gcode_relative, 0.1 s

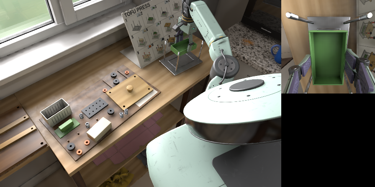R 777 -313 124, 0 -1 -100, 99 16 -1, 68. Base. Camera -9 295 864, 59 -27 -76, -41 -91 1

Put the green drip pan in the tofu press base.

G91 G1 X0.7 Y0.3 Z-18.3 A0.0 B0.0 C0.0 S62.4
